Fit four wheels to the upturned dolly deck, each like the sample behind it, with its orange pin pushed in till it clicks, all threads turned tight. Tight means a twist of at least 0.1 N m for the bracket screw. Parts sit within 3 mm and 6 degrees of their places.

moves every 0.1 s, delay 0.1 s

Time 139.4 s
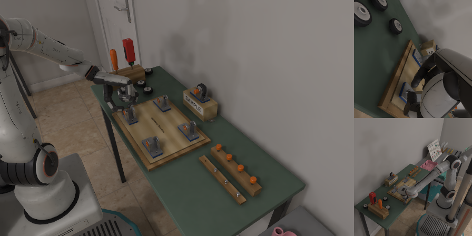C539 R444653459526590464589493546006t524546655i525585657m509563594r485559582l469558574e395540375

R505472495500505500500m499500503r500500506
R514472487500507500500m500500503r500501505l501500502
R523476477499510500500m500500503r500500503l500500502
R532485469499514500500m500500503r500500503l500500502
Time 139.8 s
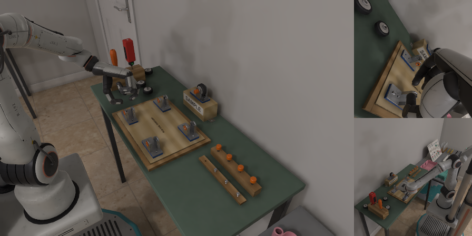C539 R446642456523590463592493540011t525544655i525589657m509563600r486558591l469556581e395540370

R537493464499517500500m500500503r500500502l500500502
R539499462498518499500l501500502
R539502462498518499500m500499502
R539503462498519499500m500499502l501499501
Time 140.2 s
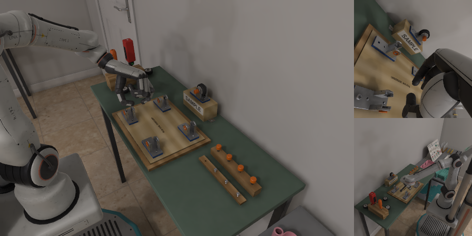C539 R461638442513590458598494517010t525544655i525589657m509563604r486558594l469556583e396540367

R538503463498520498500
R539503462498520498500
R538504463498520499500
R538504463498520499500
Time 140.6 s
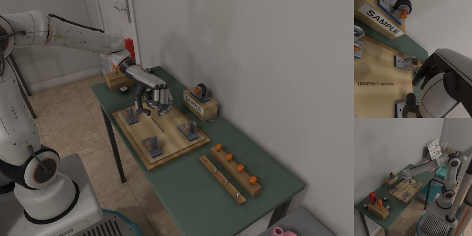C539 R478639426499589455599494487010t525544655i525589657m509562605r486558594l470555584e400540372

R538505463498520498500
R539506462498520498500
R538506462498520499500
R538508461498520499500
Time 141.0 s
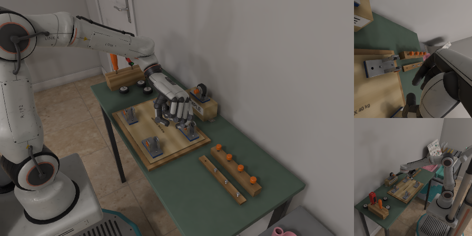C539 R495641411485589456590494457010t525544655i525589657m509562605r486558594l470555584e409542379

R538509461498518499500
R539511460497517499500
R537512461498516499500
R536513463498515499500
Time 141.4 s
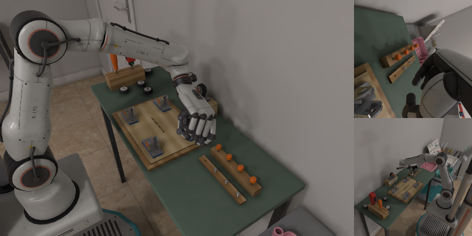C539 R512645394472588461574493433010t525544655i525589657m509562605r486558594l470555584e424547384

R534513465498513499500
R526511473499509499500
R518508480499505499500
R508504490499502498500
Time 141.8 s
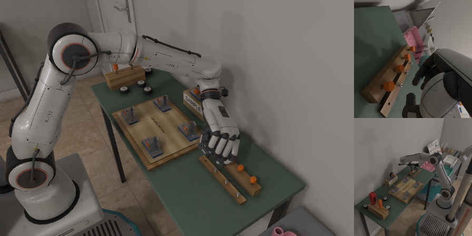C539 R526650381464587466559493420010t525544655i525589657m509562605r486558594l470555584e440555385

R502501497
hold
hold
hold
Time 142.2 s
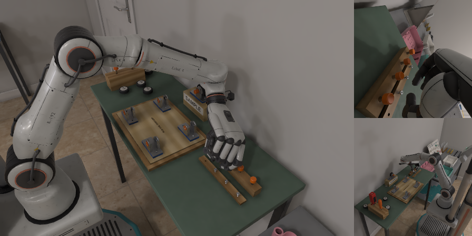C539 R529651378465587466557491418010t525544655i525589657m509562605r486558594l470555584e442556384

hold
R499499500
hold
R499499500
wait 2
R499505500500500501500
R499511499500501501500
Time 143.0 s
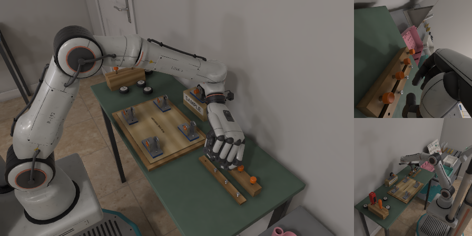C539 R528651378465587466557491419010t525544655i525589657m509562605r486558594l470555584e441556384

R499514499
R499512499
R499510500
R500507500
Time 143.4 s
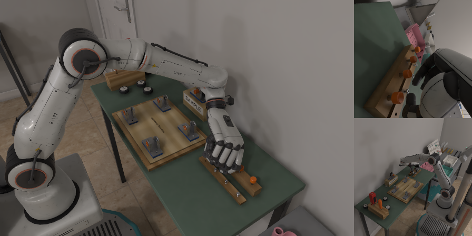C539 R528657378464587466557492418010t525544655i525589657m509562605r486558594l470555584e444558385

hold
R499500499
R499499499
hold
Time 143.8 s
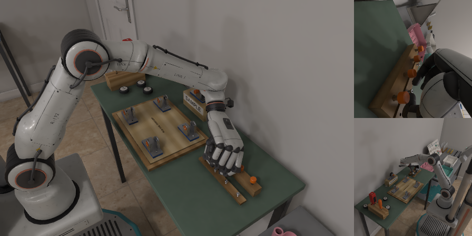C539 R528659378464587466557492418010t525544655i525589657m509562605r486558594l470555584e444558386

Rt500503500i501496500
Rt500505500i501494500
hold
Rt499503500i500494500
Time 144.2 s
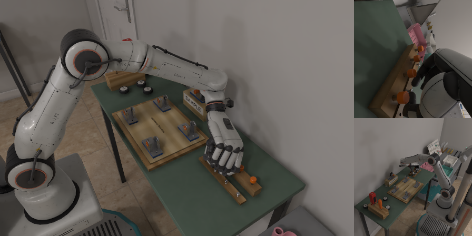C539 R528659378464587466557492418004t525548655i526585657m509562605r486558594l470555584e444558386

Rt499502500i500494500
Rt500503500i501494500
Rt500504500i501494499
Rt500504500i501495499
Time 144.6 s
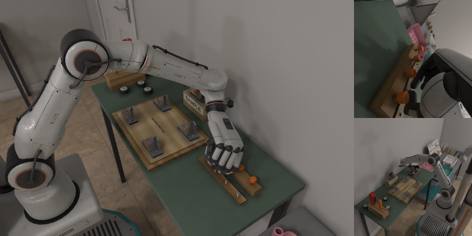C539 R528659378464587466557492418000t524551655i526578657m509562605r486558594l470555584e444558386

Rt500504500
Rt500501498i500497498r500500499
Rt501503497i501495497m500500497r500500497l500501497
Rt501506496i501493496m500499495r500500496l501501496
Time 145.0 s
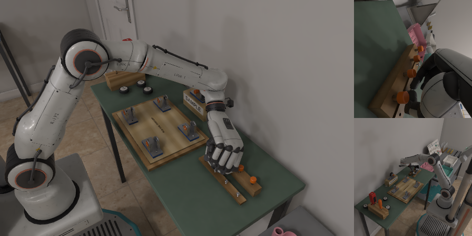C539 R528659378464587466557492418000t524552655i526577657m509562605r486557593l470555584e444558386

Ri501494497r500500496
R499497500m500500495r500500496l501501496
R499495500m500500495r500500496
R500492500m500500496r500501496l500501497
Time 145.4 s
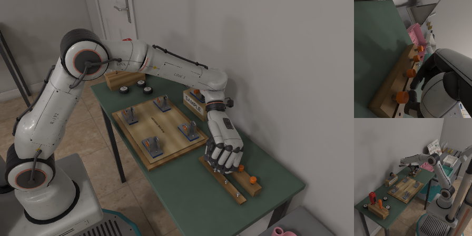C539 R528658378464587466557492418000t524551655i526576657m509561599r486557588l470557579e444558386

R500491499m500500496r500501496l500501497
R499491499m500500496r500501496l500501497
R499492499m500500496r499501496l500501497
Rm500501496r499501497l500501497
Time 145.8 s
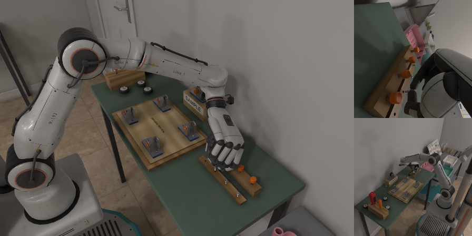C539 R528655378464587466557492418000t524551655i526576657m509561593r486558583l470558575e443557385

hold
R499499500m500502498r500502498
hold
R499497500
R499490500500499500500
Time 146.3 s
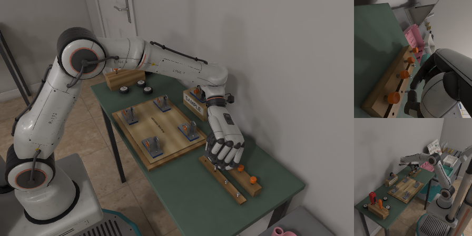C539 R528654378464587466557492418000t524551655i526576657m509563589r486560580l469559572e443557385

R499483501500498500500
R497481509502495501500
R493484519504491502500
R487491530505486502500
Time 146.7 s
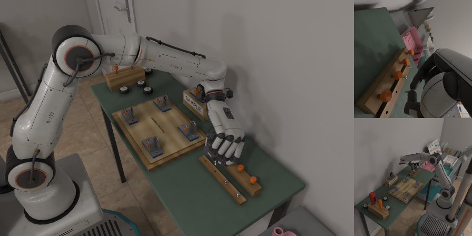C539 R528649380465587466560493420000t524551655i526576657m509564589r486560580l469559572e440555384

R482500537506482502500
R476504538508479502500
R471503535509478503500
R466500530510478503500
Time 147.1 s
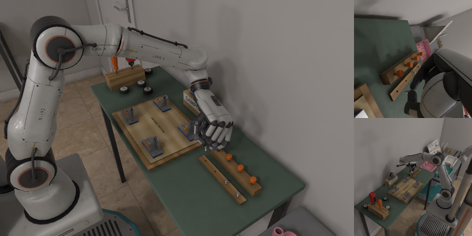C539 R521648395471589465579501438000t524551655i526576657m509564589r486560580l469559572e429549384

R463497525510478503500
R460493520510477503500
R459491515510478503500
R457490512510478503500
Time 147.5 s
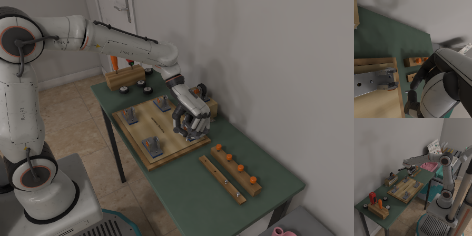C539 R505647406478592467595512470000t524551655i526576657m509564589r486560580l469559572e411542375

R456489510510478504500
R454489509510479504500
R454491507509480504500
R460498505507483503500
